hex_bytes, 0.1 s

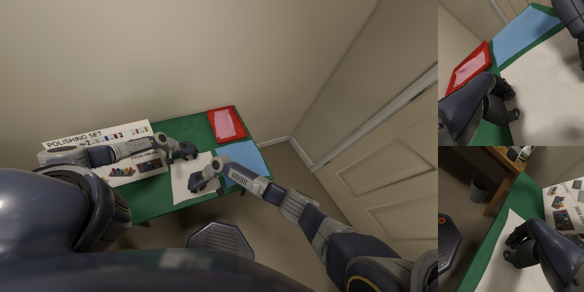R -103 739 229, -3 100 -1, -97 -3 -25, 10, tips 15 36 124, 21 61 126, 4 60 126, -13 59 122, -28 61 109. L -163 738 411, 0 100 0, -93 0 -36, 26, tips 14 -26 124, 21 -68 125, 4 -67 125, -12 -68 121, -28 -70 109. Base. Head 12 56. Camera 755, 0 83 56, 100 0 0

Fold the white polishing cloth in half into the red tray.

7F57ED80A800800800F218008008008008117F98008177F58007F28017FF7F1800800800800800800800B99800800800800800800800800800800800800800800800800800800800800
